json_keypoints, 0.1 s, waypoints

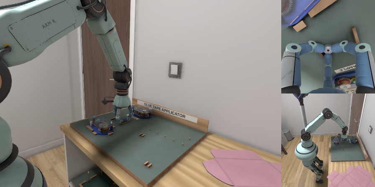R 499 159 24, -1 0 -100, 86 51 -1, 15, tips 0 -16 132, 14 8 132, -13 7 132. Base. Camera 15 -418 357, 72 66 -23, 68 -73 4
{"arm": {"points": [500.0, 159.6, 144.0, 483.4, 150.5, 24.2, 513.9, 168.5, 23.9], "thumb": [0.0, -16.0, 132.0], "index": [14.4, 8.0, 132.1], "middle": [-12.8, 7.1, 132.3]}, "base": [0.0, 0.0, 0.000]}

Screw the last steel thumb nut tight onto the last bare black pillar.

{"arm": {"points": [499.6, 159.9, 162.6, 489.6, 154.1, 42.6, 508.1, 164.8, 42.5], "thumb": [0.0, -13.8, 130.5], "index": [9.8, 6.1, 129.8], "middle": [-9.1, 5.5, 130.2]}, "base": [-0.1, -0.5, 0.001]}
